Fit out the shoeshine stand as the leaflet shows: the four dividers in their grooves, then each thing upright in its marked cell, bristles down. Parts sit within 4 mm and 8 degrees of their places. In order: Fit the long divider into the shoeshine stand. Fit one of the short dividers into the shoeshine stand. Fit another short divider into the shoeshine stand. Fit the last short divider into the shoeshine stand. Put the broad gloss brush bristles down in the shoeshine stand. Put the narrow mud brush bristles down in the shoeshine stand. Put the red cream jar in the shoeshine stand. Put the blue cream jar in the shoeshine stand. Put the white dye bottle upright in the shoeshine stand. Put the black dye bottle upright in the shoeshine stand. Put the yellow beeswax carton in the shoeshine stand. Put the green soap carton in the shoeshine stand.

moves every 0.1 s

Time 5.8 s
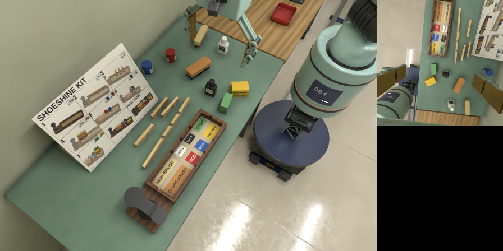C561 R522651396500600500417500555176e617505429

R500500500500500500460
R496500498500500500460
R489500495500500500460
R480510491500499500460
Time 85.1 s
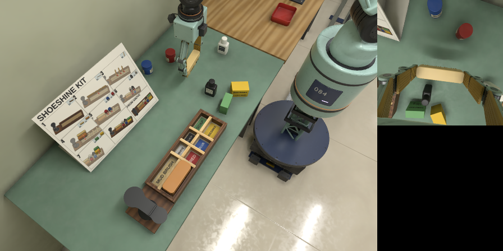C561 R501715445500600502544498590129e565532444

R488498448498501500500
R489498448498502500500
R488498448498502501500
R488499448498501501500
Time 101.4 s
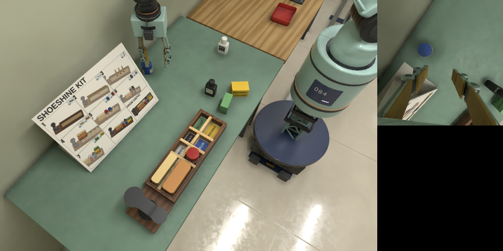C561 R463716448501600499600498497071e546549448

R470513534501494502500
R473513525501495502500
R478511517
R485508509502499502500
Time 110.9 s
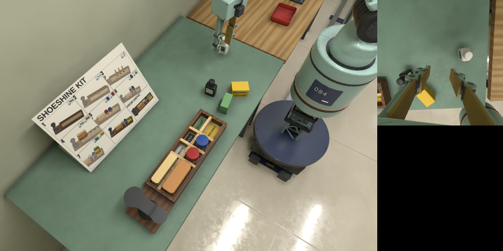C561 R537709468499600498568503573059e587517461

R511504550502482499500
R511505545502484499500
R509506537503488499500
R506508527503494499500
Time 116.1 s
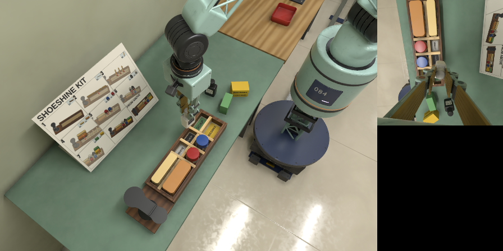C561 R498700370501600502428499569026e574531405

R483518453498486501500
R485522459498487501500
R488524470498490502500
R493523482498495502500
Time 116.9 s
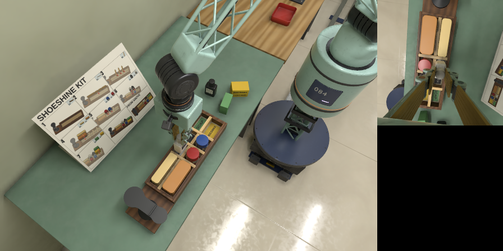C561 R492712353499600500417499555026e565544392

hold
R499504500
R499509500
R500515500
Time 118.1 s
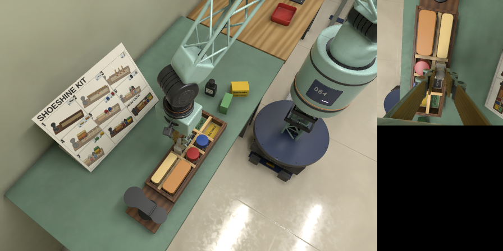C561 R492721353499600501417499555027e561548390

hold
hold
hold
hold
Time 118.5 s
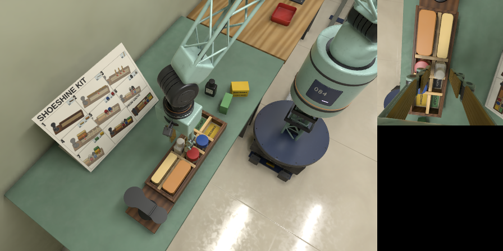C561 R492721353499600501417499555056e561548390

R500498500
R500486500
R501473503500501500500
R508466516500509500500
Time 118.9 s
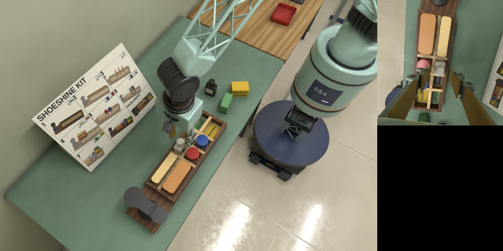C561 R492714354498600500418498557056e564545391

R514468530500518499500
R519474542500524499500
R521482547500527499500
R523489550500529499500
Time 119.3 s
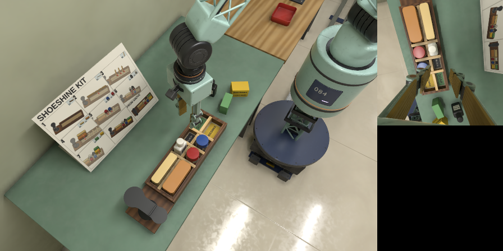C561 R500704373498600499444499583056e573533403

R524492551500529498500
R524495551501529498500
R523498551501529498500
R523500551501529498500
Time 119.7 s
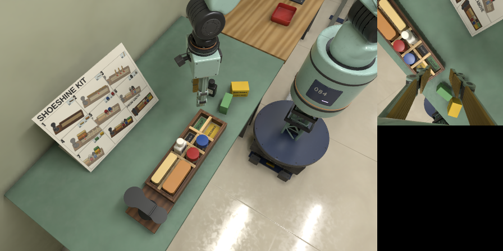C561 R509702392498600498480501598056e579524417

R523503551502529498500
R524506551502529498500
R523509549502528499500
R521512546501526499500
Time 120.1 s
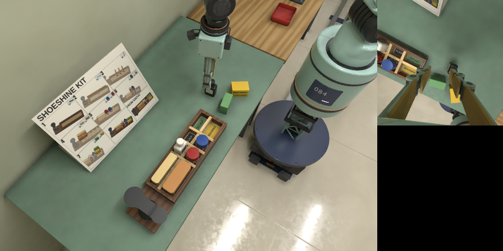C561 R520704417499600498528502596056e583520429

R518516539501522498500
R512519527502515498500
R507519514502507499500
R503512505502502499500
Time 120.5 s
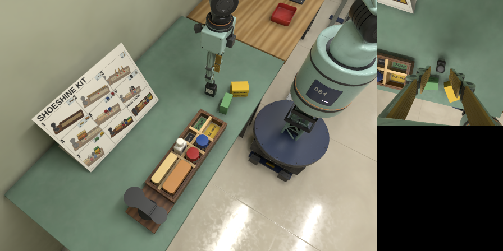C561 R525712427500600498546502589056e579522435

hold
R500500500502500500500
hold
hold
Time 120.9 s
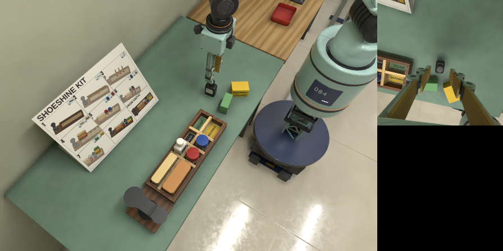C561 R525712427500600500546500589056e578523434

R500511500
R500522500500499500500
R499527500
R500523500
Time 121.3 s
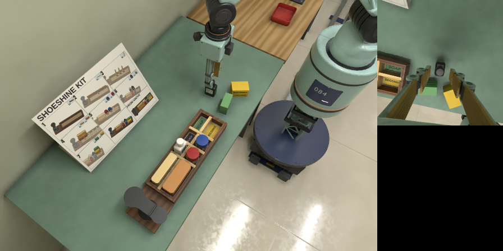C561 R525721427500600500545500589056e571527433

R500517500500500500500
R500511500
R500505500
hold
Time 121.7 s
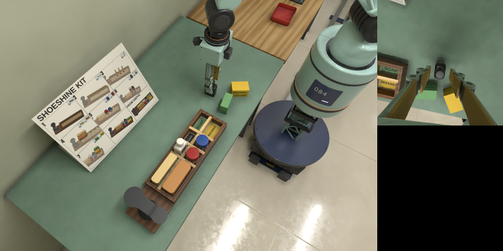C561 R524725427501600500545500589056e567531433

hold
hold
R500500500500500500460
hold
hold
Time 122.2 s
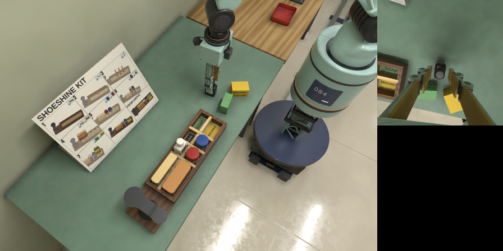C561 R524725427500600500545500589043e567531433

hold
hold
hold
hold
hold
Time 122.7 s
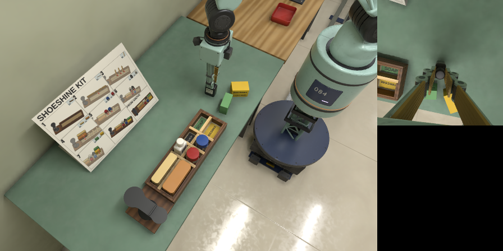C561 R524725427500600500545500589026e567531433

R500493500
R500480499500498500500
R497469491500491500500
R491464478500481500500
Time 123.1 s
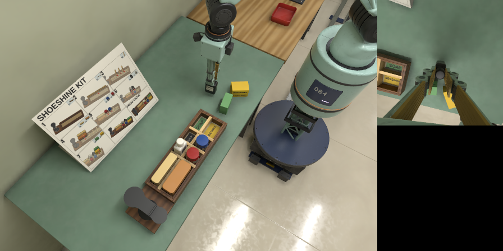C561 R524720426500600500542500591026e573526433

R485467466500473500500
R483473458500469499500
R481481454500468500500
R480487452499468500500
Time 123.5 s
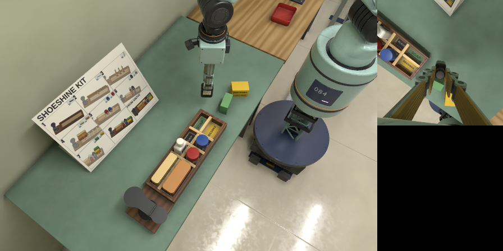C561 R517706409500600502497498600026e580523424

R480492451498467500500
R480496450498467500500
R480499449498468500500
R480503450498468501500
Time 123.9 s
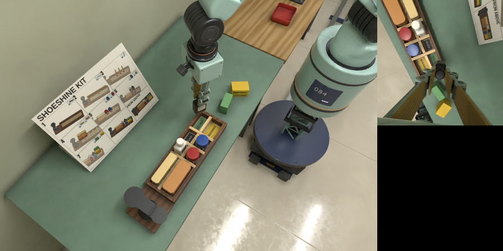C561 R509703387501600502450499586026e578527412

R480509453498470501500
R483514458498472501500
R487518467498479501500
R492520480498488501500
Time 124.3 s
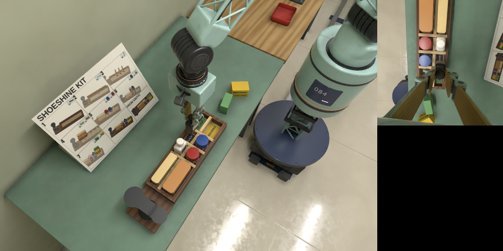C561 R502708369501600502420500560026e571535401

R496516491498495501500
R498508497
hold
R500499500499500501500
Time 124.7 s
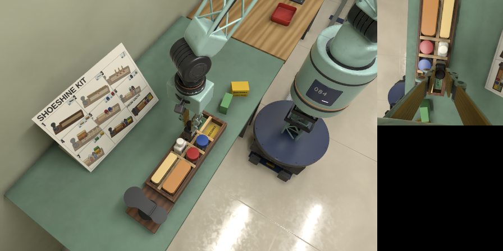C561 R501712367500600501417500556026e569537399

hold
hold
R499501500500499500500
R499502499500498500500
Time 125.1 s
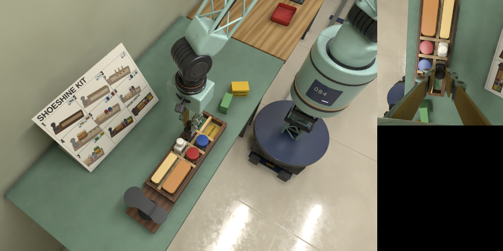C561 R501712367500600500417500555026e569537400

R500505499
R500509500
R500514500
R500516500
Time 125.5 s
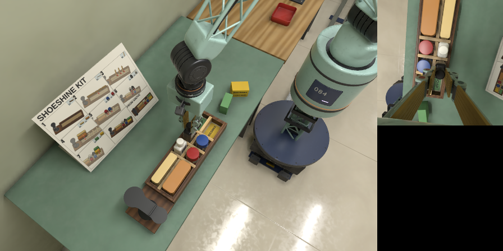C561 R501716367500600500416500554026e567539399

R500516500
R500512500
R500507500
hold
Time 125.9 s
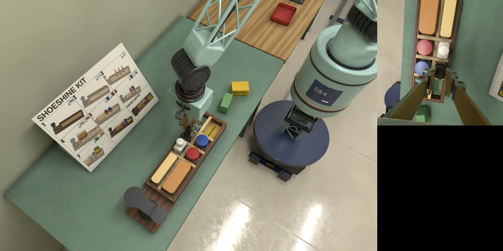C561 R501721367500600500416500555026e564542397

hold
R500501500500500500540
R500501500500500500540
R500501500500500500540
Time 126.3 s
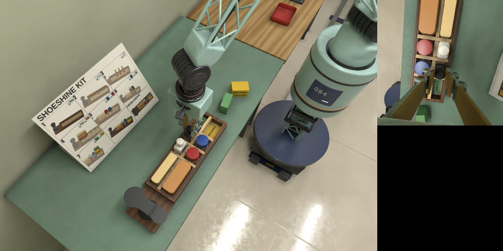C561 R501722367500600500416500555035e564542397

R500501500500500500540
R500500500500500500530
hold
hold
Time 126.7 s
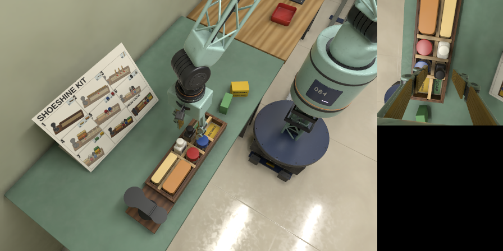C561 R501722367500600500416500555072e564542397

hold
R500498500
R501487501
R503476503500501500500
R515476516500506500500
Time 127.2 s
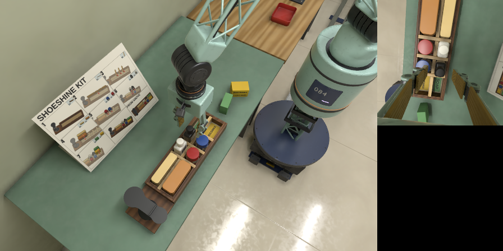C561 R501716367499600500416499555072e567539399

R527485529500512499500
R534493535500516499500
R534497536500518499500
R534500536501519499500
